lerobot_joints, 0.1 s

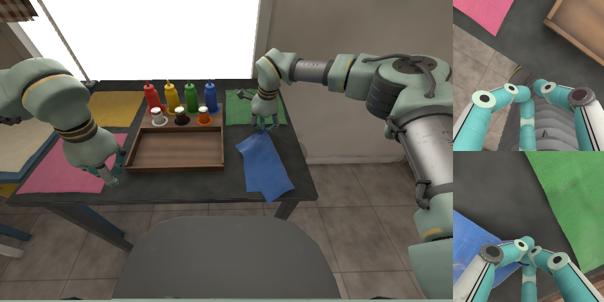R joints 95 20 -108 71 -110 88 -96, 616 -126 32, 8 -1 -100, 51 -86 5, 10, tips 0 -1 146, -13 1 140, -20 13 145. L joints 103 61 -96 134 -121 115 8, 356 287 113, 0 8 -100, 90 -43 -4, 9, tips 0 15 147, 4 -4 143, -13 -10 147. Torso joints 281. Base. Head 0 50. Camera 103 1 511, 64 0 -77, 0 -100 0
{"right_j1.pos": 95.4, "right_j2.pos": 19.7, "right_j3.pos": -107.9, "right_j4.pos": 71.2, "right_j5.pos": -109.8, "right_j6.pos": 87.6, "right_j7.pos": -95.5, "right_grip.pos": 7, "right_thumb_x.pos": 0.0, "right_thumb_y.pos": -0.8, "right_thumb_z.pos": 145.8, "right_index_x.pos": -13.4, "right_index_y.pos": 1.4, "right_index_z.pos": 139.9, "right_middle_x.pos": -20.3, "right_middle_y.pos": 12.9, "right_middle_z.pos": 144.5, "left_j1.pos": 103.1, "left_j2.pos": 61.4, "left_j3.pos": -96.0, "left_j4.pos": 133.6, "left_j5.pos": -121.3, "left_j6.pos": 115.1, "left_j7.pos": 7.9, "left_grip.pos": 6, "left_thumb_x.pos": 0.0, "left_thumb_y.pos": 15.4, "left_thumb_z.pos": 147.5, "left_index_x.pos": 3.5, "left_index_y.pos": -4.1, "left_index_z.pos": 142.9, "left_middle_x.pos": -13.4, "left_middle_y.pos": -9.6, "left_middle_z.pos": 146.9, "t1.pos": 280.6, "forward.pos": 0.0, "left.pos": 0.0, "turn_left.pos": 0.0, "pan.pos": -0.1, "tilt.pos": 50.0}

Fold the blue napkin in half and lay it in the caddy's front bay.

{"right_j1.pos": 95.3, "right_j2.pos": 19.6, "right_j3.pos": -107.9, "right_j4.pos": 70.3, "right_j5.pos": -109.6, "right_j6.pos": 87.6, "right_j7.pos": -96.3, "right_grip.pos": 8, "right_thumb_x.pos": 0.0, "right_thumb_y.pos": 9.5, "right_thumb_z.pos": 139.8, "right_index_x.pos": -13.6, "right_index_y.pos": -8.1, "right_index_z.pos": 137.0, "right_middle_x.pos": -13.4, "right_middle_y.pos": 8.0, "right_middle_z.pos": 141.1, "left_j1.pos": 100.5, "left_j2.pos": 58.1, "left_j3.pos": -93.1, "left_j4.pos": 134.3, "left_j5.pos": -121.1, "left_j6.pos": 114.5, "left_j7.pos": 19.8, "left_grip.pos": 32, "left_thumb_x.pos": 0.0, "left_thumb_y.pos": 31.3, "left_thumb_z.pos": 147.0, "left_index_x.pos": 26.2, "left_index_y.pos": -16.5, "left_index_z.pos": 146.3, "left_middle_x.pos": -26.5, "left_middle_y.pos": -15.4, "left_middle_z.pos": 146.4, "t1.pos": 280.6, "forward.pos": -0.1, "left.pos": 0.0, "turn_left.pos": 0.0, "pan.pos": -0.1, "tilt.pos": 50.0}
